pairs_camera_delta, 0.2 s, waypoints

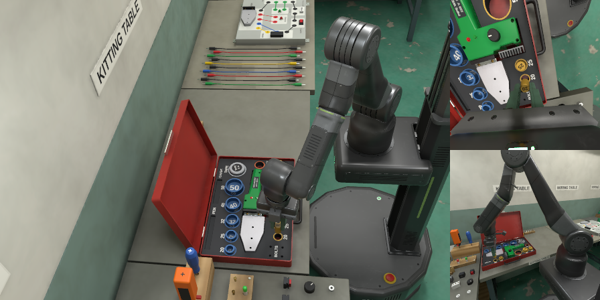R 155 219 1306, 9 68 73, 95 16 -27, 18. Base. Camera 1191, -9 -69 -72

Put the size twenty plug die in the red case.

position x=+0 y=+11 z=+7 rotation rx=-0.2 ry=+0.0 rz=+0.1 grip=-10 | base forward=+0 left=+0 turn_left=+0.0
